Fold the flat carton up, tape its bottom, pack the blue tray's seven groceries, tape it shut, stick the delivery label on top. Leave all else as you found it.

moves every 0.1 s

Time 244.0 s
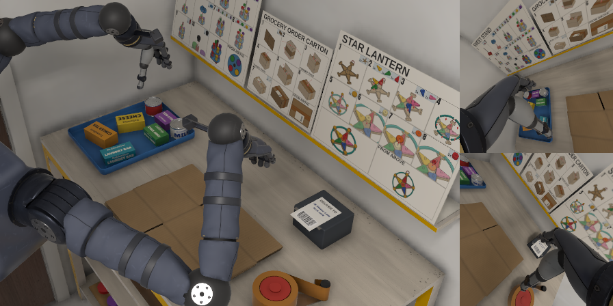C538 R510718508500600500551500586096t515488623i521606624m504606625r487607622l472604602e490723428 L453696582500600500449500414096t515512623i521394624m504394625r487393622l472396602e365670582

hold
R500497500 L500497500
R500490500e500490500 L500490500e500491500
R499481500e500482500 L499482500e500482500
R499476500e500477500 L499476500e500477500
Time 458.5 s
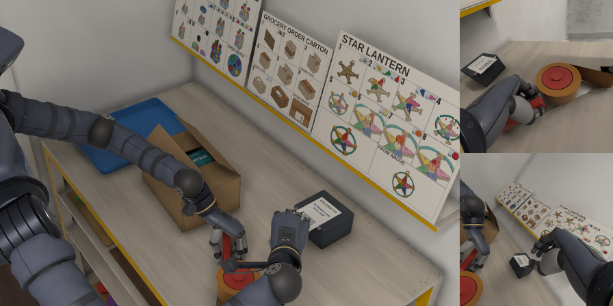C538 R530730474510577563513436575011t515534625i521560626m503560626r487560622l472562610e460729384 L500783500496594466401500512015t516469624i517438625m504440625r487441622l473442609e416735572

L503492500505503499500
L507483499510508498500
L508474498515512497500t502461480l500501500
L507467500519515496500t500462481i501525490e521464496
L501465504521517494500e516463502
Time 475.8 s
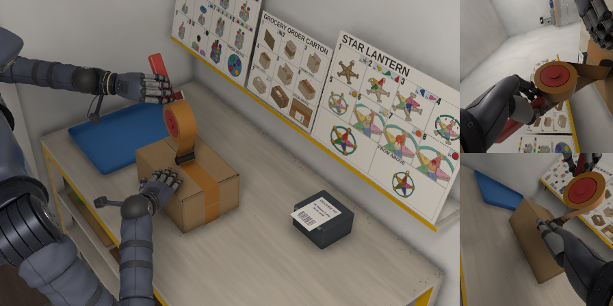C538 R453772537507594533520467592031t556604574i527645595m504656599r482646596l460623585e451761423 L460715587590529534457537583016t519470624i525438626m505441625r488447620l473444609e331709613

Ri500497503m501496504r501497504 L492505512t489465483i495518493m500504498
Rm501497503 L488505519t489466484r501505498
Ri500497504m500496504 L485502521i499522492r501505498
Rm500495506 L484501521t490466484i499524491
Ri500497504r500497504 L486501519t491465483i499524490
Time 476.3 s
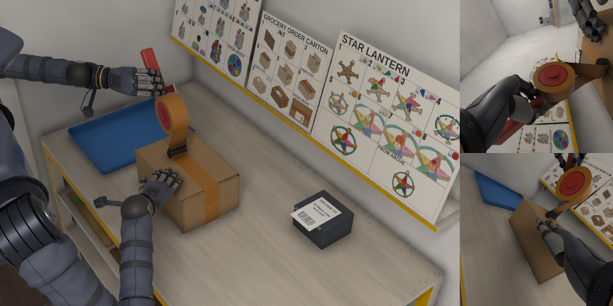C538 R454772537507594533520466592031t556604574i527644596m504655600r482645597l460623585e451761423 L453717597589529534457536583016t517469624i520436626m505440625r488446620l473444609e322704611

Rm501495506 L489502517
Rm501494506r500497503 L490501517502500500500
Ri500497504m501494506 L488501518
L487501519
Rm501494506r500497503 L487502520
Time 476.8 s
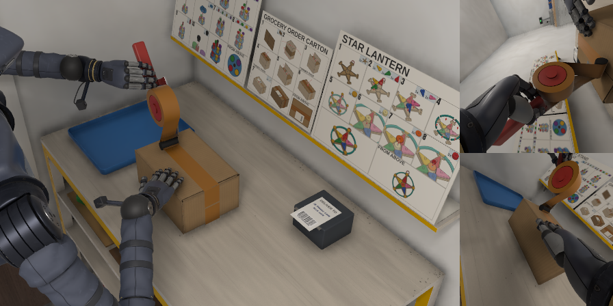C538 R454772537507594533520466592030t556604574i527644597m504654601r482645597l460623585e451761423 L446717606590529534457535583016t517469624i520436626m505440625r488446620l473444609e316701608

Ri500498502m501494507 L488502519
Ri500497503 L490502516
Rm501493507 L493502512
Ri500497502m501494507 L496502509499499499500
Ri500497503 L497503509494499497500
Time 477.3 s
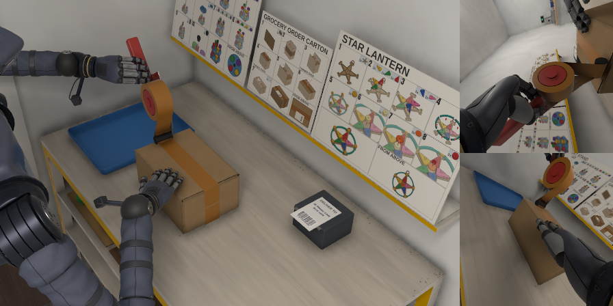C538 R454772537507594533520466592030t556604574i527643597m504654601r482644598l460623585e451761423 L442717613590528534457539582016t517469624i520436626m505440625r488446620l473444609e312703605

L496504511488498495500e496518494
Ri499497504 L494505513484498493500e497524492
Ri499497503 L491506517482497492500e496526490
Rr501498502 L488507520481497492500t493464483i499523491m500506498r501508496e496525489
L488510519483497493500t494463482r501510495
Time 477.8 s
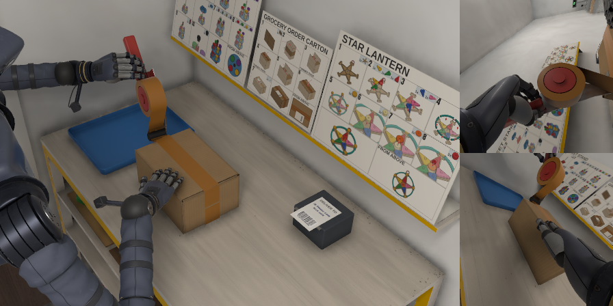C538 R454772537508594533520466592029t556604574i526643597m504654602r482644598l460623585e451761423 L437721622592526530461568562016t509472624i521442624m505440625r488441622l472441610e309715601

L489512516486498494500i499518493l498502499
R500505499 L492512511490499495500t500461483i500513495m500504499r501511495l499505499
L496510506495499497500t501462484i500511495m500503499
Ri500497504 L499506503498499499500t501464486i500510496
Lt502466487i500509496m500502499l500504499
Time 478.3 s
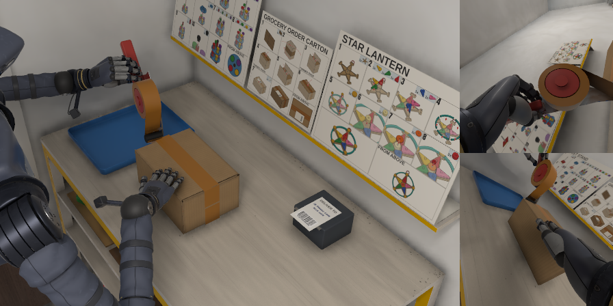C538 R454772537508594533520466592029t556604574i527643597m504654602r483644598l460623585e451761423 L434727627593524528464577553016t508473624i521443624m504441626r487441621l471440610e309722597

Ri500497503m501494506 Lr502510495
Ri500498503 L500499499t502467488i500508497
Ri500498502 Lt502467488
R500506499 L501500497499498499500t503466487i499508497r501509496
Ri500498502 L504500494498495499500t504466487
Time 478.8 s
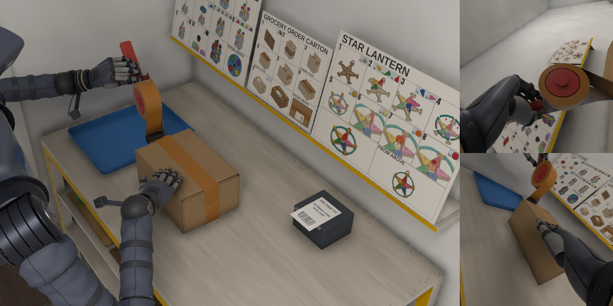C538 R454772537507594534520466592029t556604574i527643598m504653602r483644598l460623585e451761423 L434727626592524530463577552017t509473624i522443624m504441625r488441621l471440610e309723597

R500507499r500499502 L505500491494493497500
R500508499 L506500489490491494500t505464486i499509496
R500508499m500494506 L505500491487492493500i499510496m500503499
Ri500499500r500499501 L503499495485495492500t506463486i499509497l499505499
Ri500499500r500498502 L502500498488498493500t509462485i499506497m500502499l499508498
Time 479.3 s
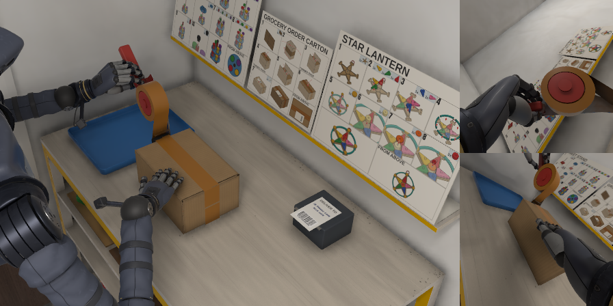C538 R454772537508594534520465592029t556604574i527643598m504653602r482645598l460623585e451761423 L436727622590522538465588532016t506475624i522447623m504441625r488439621l472436610e310738587

Ri500499500 L503503497493499496500t512462486i499504499r500510495
Ri500499499r500499501 L503507497t514462487i499501500m499500500l498510498
Ri500500498 L502510496497500498500t515462487l497511498
Ri500501497 L502510497t516462487m500499500r501510495
Ri501501496r500499501 L502508497497500498500t517464488i500498501m501506497r501508496l495509498
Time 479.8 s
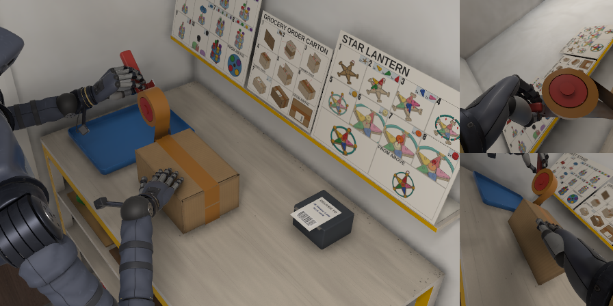C538 R454772537508594534519465592030t556604574i526644597m504654601r482645597l460623585e451761423 L437731621590522538465589530018t505477624i521447623m504441625r488439621l473436611e312743584

Ri501502496 L502505498t512464489i500506497r500501500l500507498
Ri501502495m501493508 Lt512465489m500505498
Ri500500498 Lt512466489i500505497m500502498
Ri500498503 Li499503498r500503499l497507499
Ri500500502m501491509 L500499499498500498500t512465488i499504498m500504498r500504499
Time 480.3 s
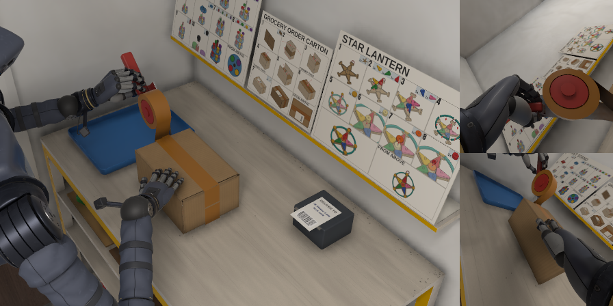C538 R454772537508594534520466592031t556604574i527645594m504655600r482646596l460623585e451762423 L438732621590522538466590529016t505477624i521448622m504442624r488437621l475434610e312744583

Ri500500502m501491510r500497503 L501498497500500500500t513461486i499506497m500505498r500505498
Ri500499503m501491510 L504496494504501502500t514457483i500508496m500506497r500506498
Rm501491510 L506494490508501504500i500509496l496508499
L508493487511501507500
Rr500497503 L508494488511502507500
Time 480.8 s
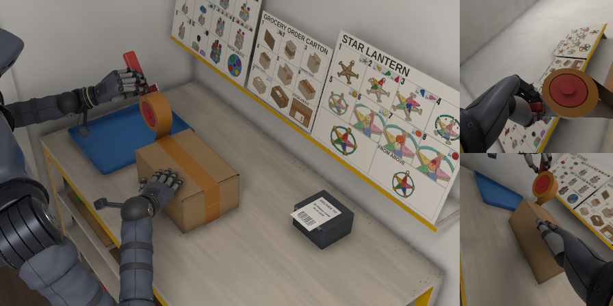C538 R454772536507594534519465592031t556604574i527645596m505654601r483645597l460623585e451762423 L440729616588524541458580542016t506476624i521448622m504442624r488438621l474435610e312741586

Ri499497502 L506498493509502506500i499508496
Ri499497502r500497504 L502506500504500503500l497508499
Ri500499501m501491509r500498503 L502505498t512459484
Ri500499501 L501507502498500498500
L501506502t512458483i499510495r500506498l497508499
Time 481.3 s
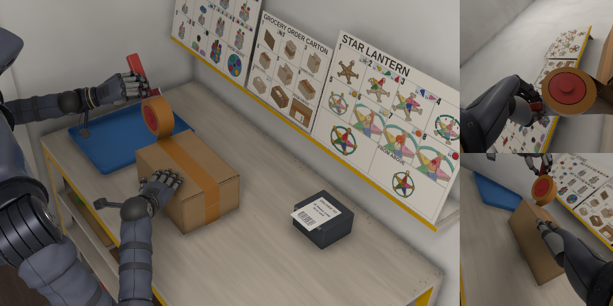C538 R454772537508594534520465591029t556604574i527643597m504653602r482644599l460623585e450761422 L441732615587525542455575548016t507476624i521447623m504442624r488438621l473436610e312738588

Rr501499502 L498502504500501500500
L494496509503502502500t511458483i500510496
Rr500499501 L489491516507503504500l498506499
Ri499498502 L485487522509503506500t510458482i500512494m501507497
L481478517510503506500t507459483i498515493r501505498l498502499
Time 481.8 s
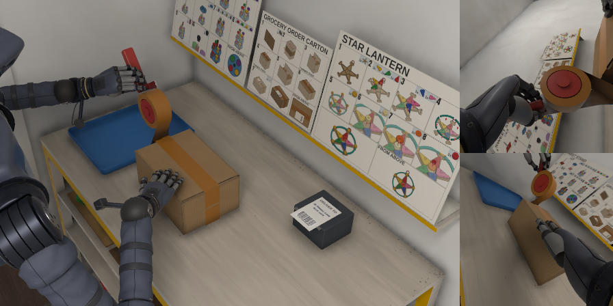C538 R454772537508593535520465591029t556604574i526643597m504653602r482644599l460623585e451762422 L438730620587527542452568556016t511474624i522444624m504442624r488440621l473439610e309728594

R500500502500500500500 L499501501499500500500t505460483
Ri500498502m501492508 Li499516493l498503499
R499502501i501501500
Ri501502499m500495504r500502497 Lt505461484l500505499
Rm500496504r500502496
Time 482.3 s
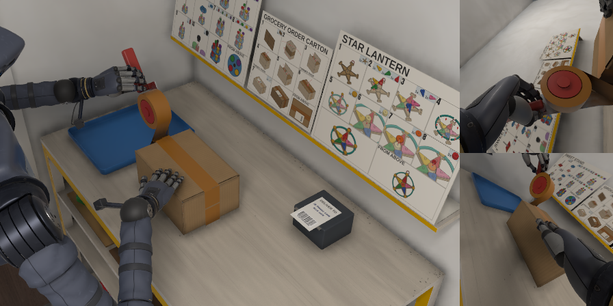C538 R454771537509593536519463591028t556604574i527643597m504650605r482642602l460623585e450762422 L438730620587527542452567556016t510474624i522445624m505442624r488440621l473439610e308728594

R499502500m501497503r500502496 L500499501
R498491500m501497503r500503495 L506498506t503461484i498515493l499504499
R497477499m501497503r500503495 L514496512
R504466494496496501500m500502498r500504495 L525494520
R515463490492491501500m499505495r500503496 L533493528499500499500
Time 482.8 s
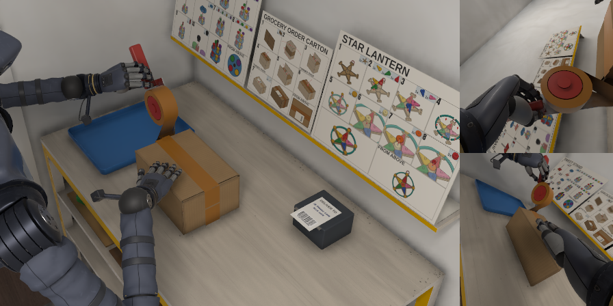C538 R454760533506594533516466593027t556604574i527643597m505649606r483643601l460623585e455759424 L445727624587527542452567556016t509474624i522445624m505442624r488440621l473438610e314728598

R533465491489486501500m499505495 L536482531t502461484i498514494m500507497
R500501505499500500500 L500503506
hold
hold
hold
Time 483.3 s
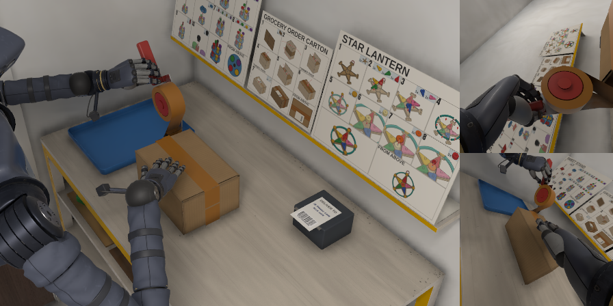C538 R456759533506595531514469594029t556604574i527643597m504653602r483642601l460623585e460755424 L448728627587527542452567556016t508474624i523446624m505442624r488440621l473438610e318727601

R499501502 L498500502t502461484l500504499
L497499501
R497497502 L497497501t501463485i497513494m500506498
R497491501e497493501 L497490500e499491500
R498483501e497484499 L497481500e500482500
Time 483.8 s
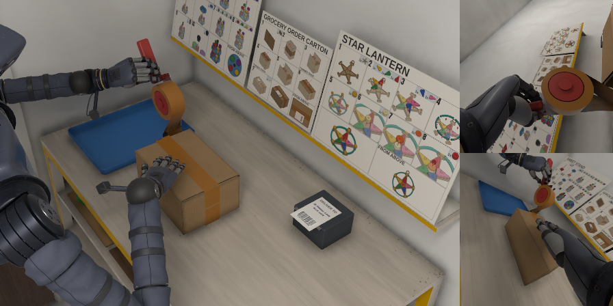C538 R456756533505595531514469594029t556604574i527643597m504653602r483642601l460623585e460754425 L448725627587527542452567556016t507474624i520445624m505442625r488439621l474437610e318726601

R498476501e499478499 L497475501t502464486i499512494l500504499e500476500
R498473501e502477501 L498472501e500476501
R501474499e502478501 L501472498e500477501
R502478497e501479500 L502476497t502464486i500511495l499504499e500479500
R500480498e500480499 L501479498e500481500
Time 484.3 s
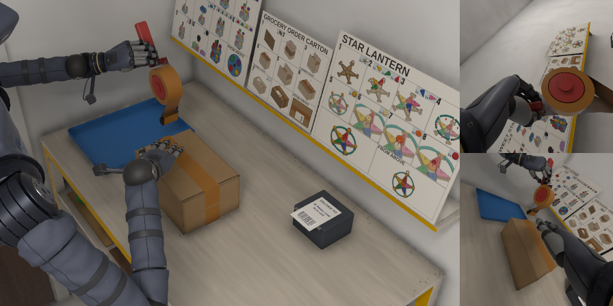C538 R456743533505595531514469594029t556604574i527643597m504653602r483642601l460623585e461742425 L447712627587527542452568556016t506475624i520446623m505442625r488439621l473436610e318713601

R499481500e499480499 L499480500t503463486i500512495l499504499e500481499
R499481501e498480498 L498481501e500482499
R500486500e497481497 L499485500e500484498
R500493499e498489497 L500492498e501492498
Le500499499
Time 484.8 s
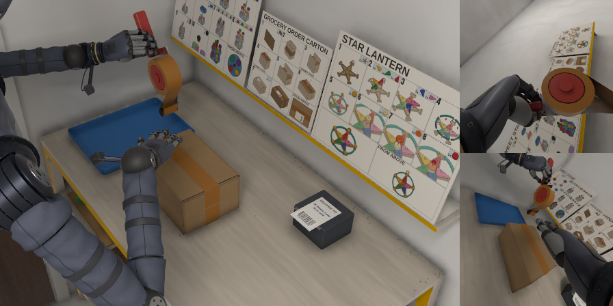C538 R456736533506595531514469594029t556604574i527643597m504653602r483642601l460623585e460732424 L447705627587527542452568556016t505475624i520446623m505442625r488439621l473436609e318704601

Lt503464486i500511495r501507497l499503500
hold
hold
R511499491497494501500 L512495492496500501500
R524498481494488503500 L527491484492500502500r500506497l499505499
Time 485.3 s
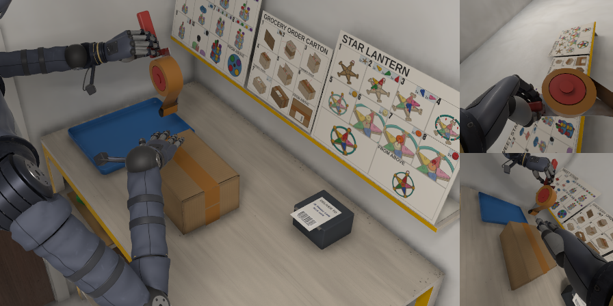C538 R458736531503596528509472596029t556604574i527643597m504653602r483642601l460623585e462731423 L450704625586529541451569553015t505475624i520447623m505442625r489438621l473434610e319704602

R539497472492484505500 L541488476488501503500l499506499
R547497467491481507500 L549488471486501505500t504463486m500506497
R550496464494482509500e517469478 L550487465486502505500
R549495462499485510500e507480481 L547487461485504505500
R548495461504490510500 L542486456486505506500
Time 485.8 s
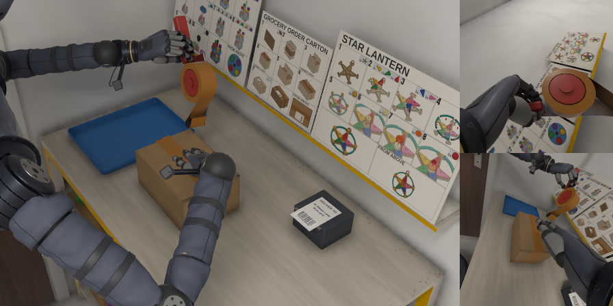C538 R480735515485597517484481597029t556604574i527643597m504653602r483642601l460623585e473714410 L474700610584545530447575539015t505475624i520447623m505442624r488438620l473435610e341706609

R548495460508495509500 L538486451488507507500
R548497459511500506500 L534488446490509507500
R548497459513504504500 L530490444491510507500
R547497460515510501500 L527492443494510507500
R546497460516515497500 L525493442497511507500l498505499
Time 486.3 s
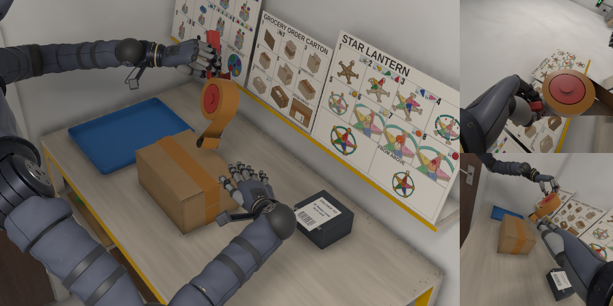C538 R509732492478588542492456589029t556604574i527643597m504653602r483642601l460623585e468712400 L493695578579561507441572536016t505475624i520446623m504442624r488438620l473435610e366703611

R544498459516519493500 L522496441500512506500t505463486
R542498460515522490500 L519498440502512506500
R536498467512520490500 L513503439505511507500l498504500
R527499476509516492500 L506507438508511506500
R514500487505510495500 L497514440510510505500
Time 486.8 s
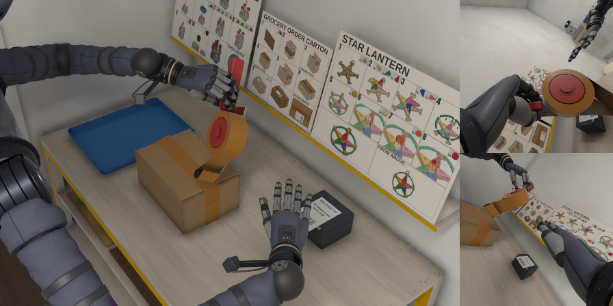C538 R530731475509577564512436576029t556604574i527643597m504653602r483642601l460623585e457717390 L500698544571570498442560555016t505474624i520446623m504442624r488438620l473435610e388699606

R504500496 L489518442512509504500l498505499
L483522444513508502500i500512494e523507483
Re502496498 L479524444514507501500
L477526445516505501500
R499499500 L477527445517504500500
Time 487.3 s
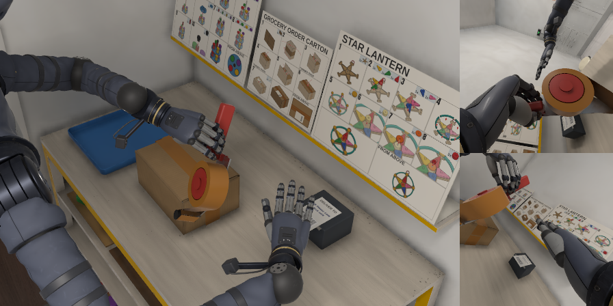C538 R530731474511576564513436575029t556604574i527643597m504653602r483642601l460623585e456716389 L490712514569572510449539576016t506474624i522446623m504442624r488438620l473436609e402704596

L476529446517503498500t504462485m500507497
L475529447517502498500
L476532450516502498500
L479534454515501499500e518516459
L488534470510499500500
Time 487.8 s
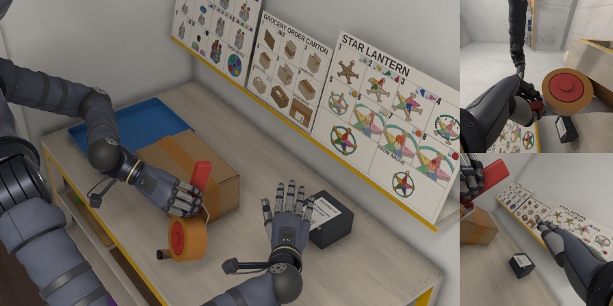C538 R530730474511576564513436575029t556604574i527643597m504653602r483642601l460623585e456716389 L479729488572564528452516586016t506474624i522446623m504442624r488438620l473436609e413715574

L497531488504498502500
L504531502499496504500
L508528508496495506500
L515522515493490509500
L522514522491485513500
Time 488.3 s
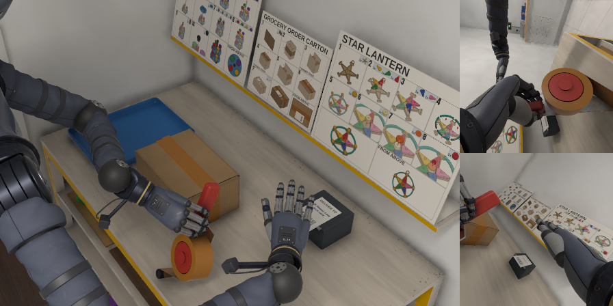C538 R530730475511576564513436575029t556604574i527643597m504653602r483642601l460623585e456716389 L483744492560573533439514578016t506474624i522445623m504442624r488439620l473436609e410721569

L523511528488482515500e503498499
L520511530487482515500t502462485i498514493m500508496l499503500
L519512528486482513500
L519514522485481512500
L520516515484481511500
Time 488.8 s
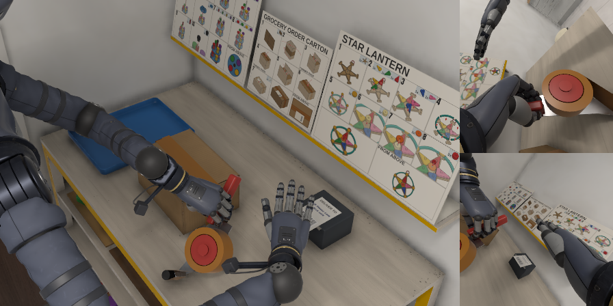C538 R530730475511576564513436575029t556604574i527643597m504653602r483643601l460623585e456716389 L494753506527592527413510549016t505474624i521445623m504441624r488438620l473435610e411722568

L520518508484482510500
L521520500484482509500
L521522493483482508500e508502478
L518523488482482506500e510497483
L514524486482481504500e508496488
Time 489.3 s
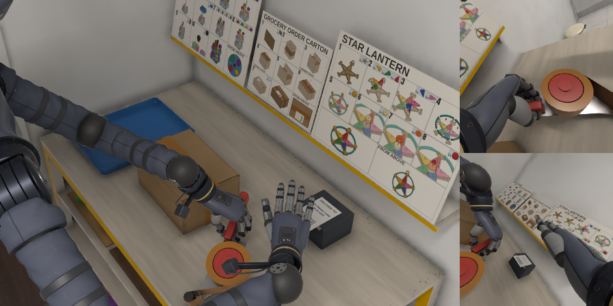C538 R530731474511576564513436575029t556604574i527643597m504653602r483643601l460623585e456716389 L504766502505600501401505515015t505474624i521445623m504441624r488438620l472435610e414723558

L508525487482481502500e504499492
L502526488482482501500e500502496
L495525493483484501500t504462485i499515493m501509496l500506499e495505502
L490523496485485500500t504461484i499516493e491507507
L489518499488488499500e491506509
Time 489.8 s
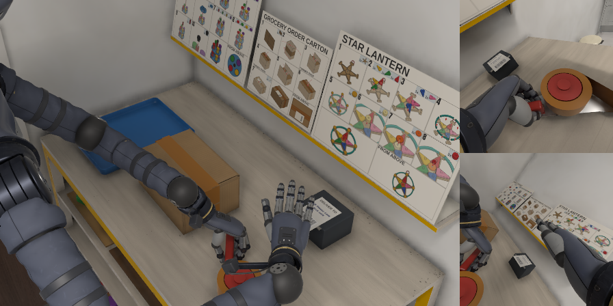C538 R530731474511576564513436575029t556604574i527643597m504653602r483643601l460623585e456716389 L503779497506596472402501483016t504473624i518444624m504441625r488438620l471435610e413725557

L491513499491491499500t505461484i501517492l502505499e494504507
L495508500496495499500i502518491e497502503
L499503500499498500500e499501500
hold
hold
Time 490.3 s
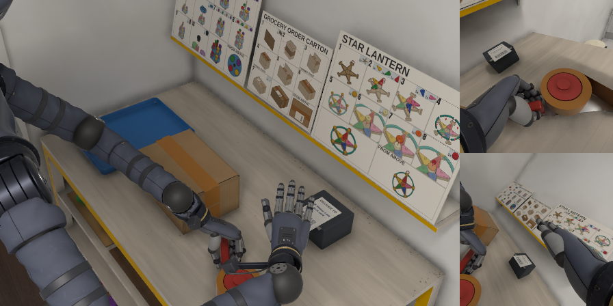C538 R530731474511576564513435575029t556604574i527643597m504653602r483643601l460623585e456716389 L501782496508594466403500476015t505473624i522445623m504441624r489438620l472435610e411726558

L499498500501500499500i498516492l501504499
hold
hold
R499499501
Li500518491l502504499
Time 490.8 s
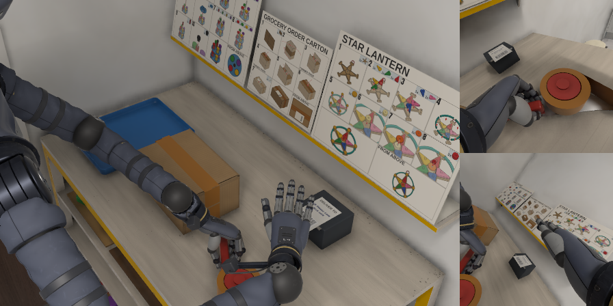C538 R530730475511576564513435575029t556604574i527643597m504653602r483643600l460623585e456716389 L501782496508594467403500476015t505473624i520444623m504441624r488439620l471436610e411726559

hold
hold
L500500499500500500500t502477494i494510496m500505498r500503499l501502500
Lt500497499i495499500m500499500r500501500l499501500
Lt501500500i496496501m500498500r500499500l499499500
